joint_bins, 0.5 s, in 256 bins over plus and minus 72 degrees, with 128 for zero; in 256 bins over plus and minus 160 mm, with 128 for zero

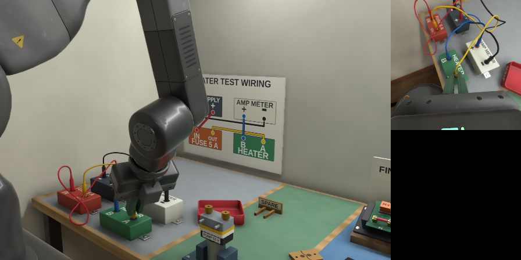R joints -1 52 112 88 33 -152, 405 125 59, 21 55 -81, 94 -34 1, 8. Torso joints 418. Base. Camera -28 -394 347, 75 63 -20, 64 -77 0

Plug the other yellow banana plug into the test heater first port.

128 128 128 129 129 127 0 127 128 128 128
